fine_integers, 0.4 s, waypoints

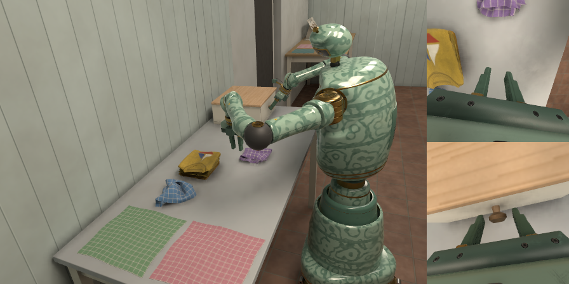R 505 -445 863, 58 1 -82, 1 -100 -1, 56. L 452 262 933, -2 -8 -100, -98 20 0, 28. Base. Camera -48 1390 1558, 43 -79 -43, -90 -44 -9
50550,-44526,86256,-29872,-64,-9454,5567,45199,26197,93250,19445,-23812,820,2830,0,0,0

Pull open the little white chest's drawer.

51319,-44591,85518,-29880,-54,-9486,5621,45202,26220,93239,19441,-23805,825,2830,4,9,3
